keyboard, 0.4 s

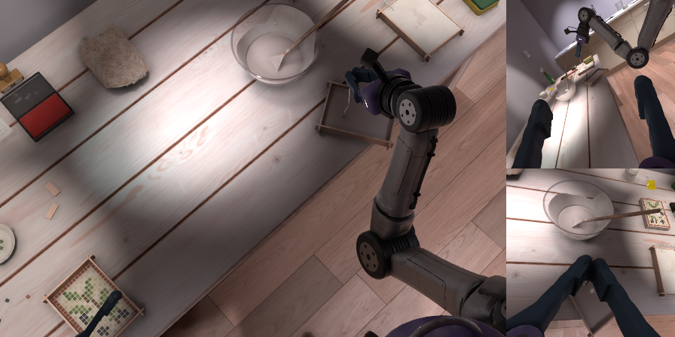R 178 953 547, -39 65 65, 85 0 52, 0. L -189 905 88, 74 7 66, 62 29 -73, 100. Camera 1929, -1 93 36, 100 2 0

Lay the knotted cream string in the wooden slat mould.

R> d29 f46 w5
